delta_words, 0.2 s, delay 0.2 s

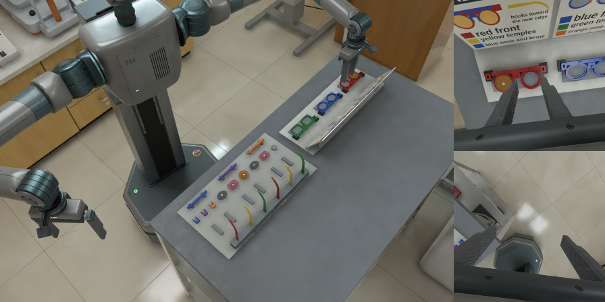R -489 1050 480, 0 100 0, -100 0 6, 128. L 425 1251 1256, 1 100 0, -69 0 -72, 45. Base. Camera 1316, -5 81 58, 100 7 0

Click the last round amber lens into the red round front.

R right 0 tipaway 0 L left 87 up 1 near 84 tipaway 0 open 1 B500500500
